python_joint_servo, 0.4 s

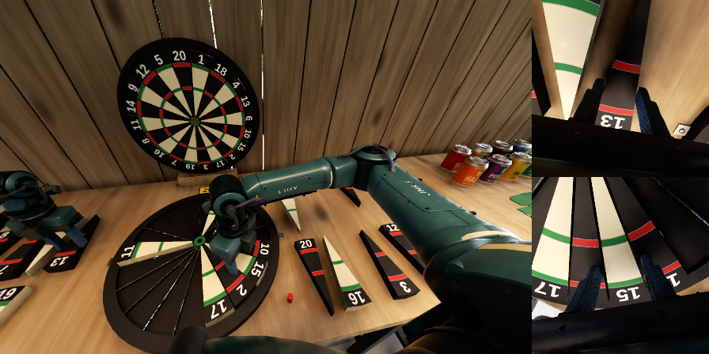R joints 83 26 -91 114 -97 90 44, 360 -52 849, -2 -2 -100, 70 -71 0, 52. L joints 88 44 -101 58 -85 79 4, 577 383 830, 0 0 -100, -17 -99 0, 42. Torso joints 330. Base. Camera 111 -30 1274, 76 -28 -58, -34 -94 0
right.servo_j([1.443, 0.452, -1.596, 1.989, -1.690, 1.566, 0.763])
right.gripper.move(0.052)
left.servo_j([1.538, 0.771, -1.760, 1.007, -1.478, 1.383, 0.062])
left.gripper.move(0.042)
torso.move(0.330)
base.move(0.000, 0.000, 0.000)

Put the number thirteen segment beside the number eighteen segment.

right.servo_j([1.504, 0.482, -1.568, 2.003, -1.615, 1.593, 0.762])
right.gripper.move(0.057)
left.servo_j([1.622, 0.787, -1.746, 1.069, -1.473, 1.472, 0.150])
left.gripper.move(0.036)
